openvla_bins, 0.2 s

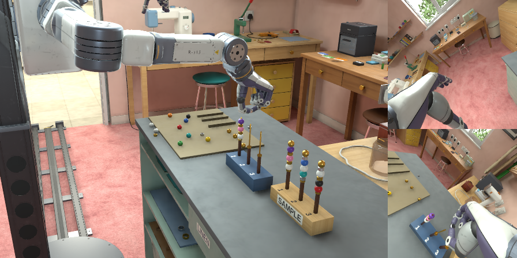R 158 -41 1175, 0 93 38, 79 -23 57, 2, tips 17 34 106, 18 58 108, 7 45 65, -10 42 57, -22 42 52. L -164 -511 1834, 0 93 37, -79 22 -57, 96, tips 15 12 123, 21 -106 124, 4 -106 125, -13 -107 122, -28 -104 102. Base. Camera 591, 0 -93 -37

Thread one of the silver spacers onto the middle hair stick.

129 137 130 128 128 128 0 128 128 128 128 128 128 128 128 128 128 128 128 128 128 128 128 128 128 128 128 128 255 128 128 128 128 128 128 128 128 128 128 128 128 128 128 128 128 128 128
